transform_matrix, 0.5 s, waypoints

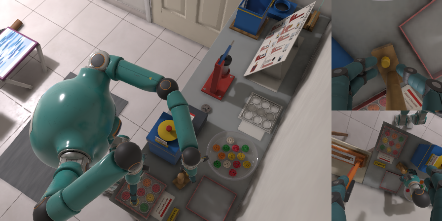R 336 -283 448, 0 0 -100, 0 100 0, 126, tips 0 -75 146, 12 74 147, -12 74 147. L 507 -149 78, 0 1 -100, 43 -90 0, 31, tips 0 24 145, 12 -24 147, -12 -23 147. Base. Camera 477 -511 1440, -7 43 -90, 99 11 -2
right matrix: -1.000 0.001 0.001 0.336 0.001 1.000 0.000 -0.283 -0.001 0.000 -1.000 0.448; gripper: 0.126; thumb: 0.000 -0.075 0.146; index: 0.012 0.074 0.147; middle: -0.012 0.074 0.147
left matrix: 0.901 0.434 0.001 0.507 0.434 -0.901 0.005 -0.149 0.003 -0.004 -1.000 0.078; gripper: 0.031; thumb: 0.000 0.024 0.145; index: 0.012 -0.024 0.147; middle: -0.012 -0.023 0.147
base: 0.000 0.000 0.000

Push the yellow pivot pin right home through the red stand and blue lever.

left matrix: 0.908 0.419 0.001 0.506 0.419 -0.908 0.005 -0.150 0.003 -0.005 -1.000 0.057; gripper: 0.017; thumb: 0.000 0.017 0.145; index: 0.012 -0.016 0.147; middle: -0.012 -0.014 0.147
